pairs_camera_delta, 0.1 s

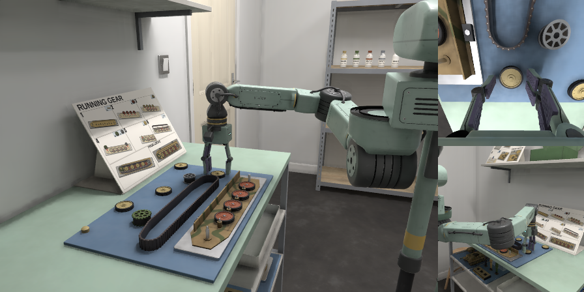R -4 73 1059, 2 96 29, -93 -9 35, 59. Base. Camera 417, -1 -96 -29

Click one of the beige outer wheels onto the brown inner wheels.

position x=+0 y=+7 z=+2 grip=-21 | base forward=+0 left=+0 turn_left=+0.0
